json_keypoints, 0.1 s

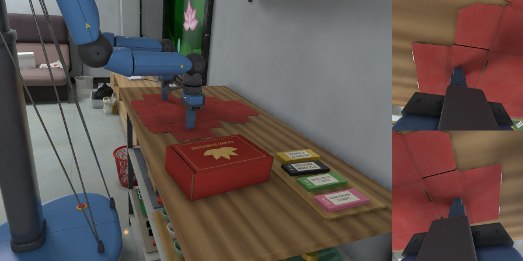R 489 -171 15, 1 0 -100, 0 -100 0, 0. L 484 173 15, 0 0 -100, 0 -100 0, 0. Base. Camera 128 -1120 431, 35 85 -39, 94 -35 7
{"right": {"points": [487.1, -171.1, 135.2, 488.6, -161.0, 15.2, 488.6, -181.0, 15.2]}, "left": {"points": [483.9, 173.2, 135.0, 484.0, 163.2, 15.0, 483.9, 183.2, 15.0]}, "base": [0.0, 0.0, 0.000]}

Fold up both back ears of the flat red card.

{"right": {"points": [484.5, -172.0, 130.9, 484.9, -161.3, 10.9, 484.6, -182.7, 10.9]}, "left": {"points": [490.0, 172.2, 129.7, 489.9, 162.2, 9.7, 490.2, 182.2, 9.7]}, "base": [0.1, -0.1, -0.001]}
